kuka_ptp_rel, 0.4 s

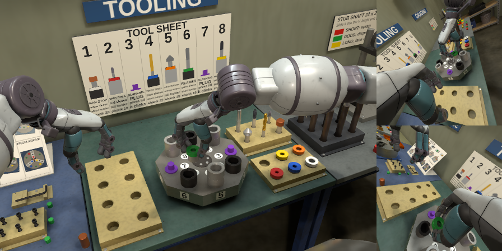R joints 106 32 -82 109 53 -69 50, 721 60 192, 0 0 -100, 87 50 0, 32, tips 22 32 153, 34 83 154, 9 85 154. L joints 109 67 -78 99 105 -61 -31, 727 333 247, 0 1 -100, -53 85 0, 56, tips 21 -20 153, 34 -96 155, 9 -96 155. Torso joints 426. Base. Camera 64 318 766, 77 -29 -57, -37 -93 -4

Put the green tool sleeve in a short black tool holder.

R: PTP_REL {A1 -1.94, A2 -1.67, A3 -1.38, A4 -1.08, A5 -3.09, A6 1.05, A7 1.42}
R: GRIP(17.0)
R: SET_thumb({thumb_x -1.4, thumb_y 0.8, thumb_z -0.4})
L: PTP_REL {A1 -0.01, A2 0.12, A3 0.05, A4 0.07, A5 0.07, A6 0.01, A7 -0.07}
